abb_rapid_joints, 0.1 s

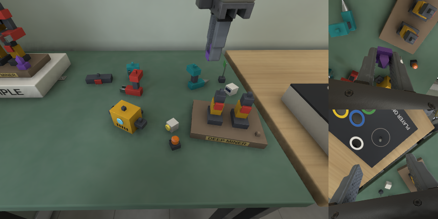R joints 148 52 -119 80 -60 115 -43, 400 -350 262, 0 0 -100, -93 36 0, 69. L joints 130 -1 -112 67 -45 89 -20, 442 -43 158, 1 0 -100, -98 -19 -1, 21. Torso joints 221. Base. Head 8 45. Camera 121 12 297, 70 10 -70, 14 -99 0
T_ROB_R: MoveAbsJ [148.5,51.9,-118.6,79.5,-59.6,115.3,-43.2], vmax, fine, tool0;
T_ROB_R: g_MoveTo 68.9;
T_ROB_L: MoveAbsJ [129.8,-1.2,-111.8,67.0,-45.4,88.5,-19.6], vmax, fine, tool0;
T_ROB_L: g_MoveTo 21.3;
Set_torso [221.3];
Set_base [0.0,0.0,0.0];
Set_head [8.1,44.7];

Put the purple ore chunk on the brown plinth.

T_ROB_R: MoveAbsJ [148.5,51.9,-118.6,79.6,-59.6,115.3,-43.1], vmax, fine, tool0;
T_ROB_L: MoveAbsJ [131.3,-7.1,-108.9,67.2,-43.1,87.7,-18.6], vmax, fine, tool0;
T_ROB_L: g_MoveTo 9.9;
